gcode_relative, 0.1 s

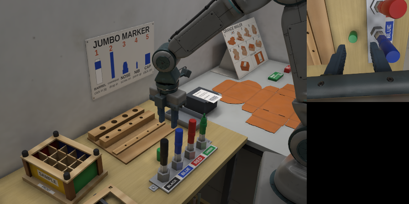R 473 -46 151, -2 -6 -100, -96 29 0, 40. Camera 204 667 652, 36 -79 -49, -91 -41 0

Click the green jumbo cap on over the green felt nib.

G91 G1 X4.2 Y2.4 Z-10.4 A0.0 B0.0 C-10.6 S40.0
